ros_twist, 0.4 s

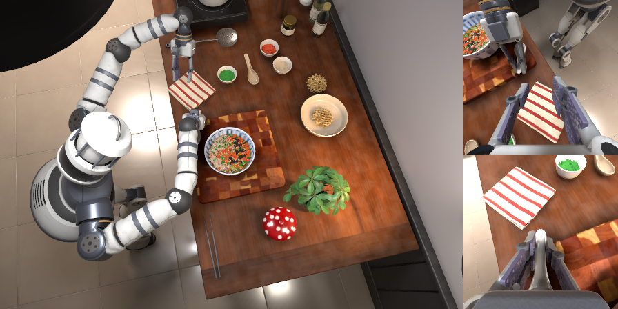R 458 244 63, 21 55 -81, 93 -36 0, 16. L 428 373 182, -19 -53 -83, -87 48 -10, 43. Camera 423 -422 1382, 10 33 -94, 98 -22 2

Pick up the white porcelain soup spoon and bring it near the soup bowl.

right_twist: {linear: {x: 0.000, y: 0.000, z: 0.000}, angular: {x: 0.00, y: 0.00, z: 0.00}}
right_gripper: {position: 0.044}
left_twist: {linear: {x: 0.000, y: 0.000, z: 0.000}, angular: {x: 0.00, y: 0.00, z: 0.00}}
left_gripper: {position: 0.043}
